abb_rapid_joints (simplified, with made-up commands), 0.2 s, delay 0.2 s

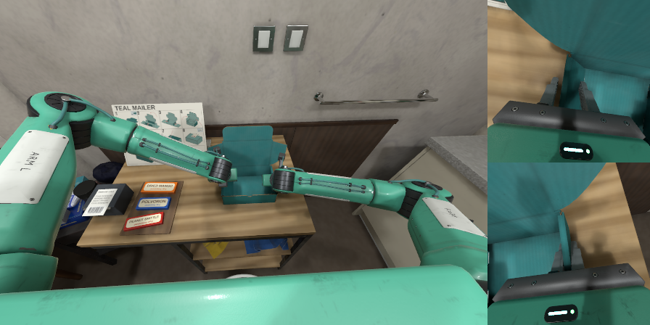R joints 55 42 -84 116 22 -76 80, 573 -158 32, 61 0 -79, -1 -100 0, 9. L joints 96 19 -125 109 51 -61 108, 570 55 54, 47 0 -88, -1 -100 0, 40. Torso joints 658. Base. Camera 131 -5 648, 67 -4 -74, -5 -100 0
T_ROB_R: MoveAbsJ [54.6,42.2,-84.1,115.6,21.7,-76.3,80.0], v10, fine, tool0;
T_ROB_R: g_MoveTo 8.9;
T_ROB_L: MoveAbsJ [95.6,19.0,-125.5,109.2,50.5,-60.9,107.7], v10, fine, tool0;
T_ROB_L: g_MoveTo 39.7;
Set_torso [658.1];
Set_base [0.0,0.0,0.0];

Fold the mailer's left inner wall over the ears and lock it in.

T_ROB_R: MoveAbsJ [53.9,42.0,-84.4,114.9,20.8,-75.3,80.5], v40, fine, tool0;
T_ROB_R: g_MoveTo 4.1;
T_ROB_L: MoveAbsJ [92.0,17.9,-127.0,108.9,38.5,-64.4,114.4], v80, fine, tool0;
T_ROB_L: g_MoveTo 31.7;
Set_torso [657.2];
Set_base [-0.1,0.0,0.0];
